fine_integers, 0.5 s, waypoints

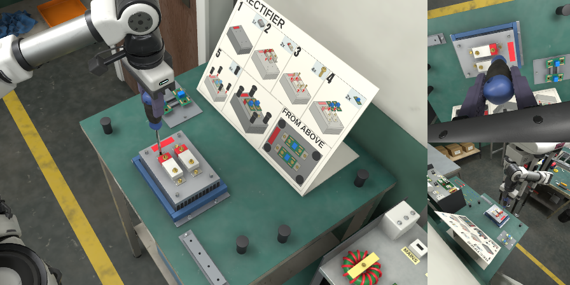R 540 303 243, -1 0 -100, -25 97 0, 33. Base. Camera 430 -288 906, 23 55 -80, 93 -38 0
53972,30318,24336,3959,-31038,13,3293,0,0,0

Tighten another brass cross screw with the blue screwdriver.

54319,30097,24343,20733,-23489,-11,2401,-8,-1,1
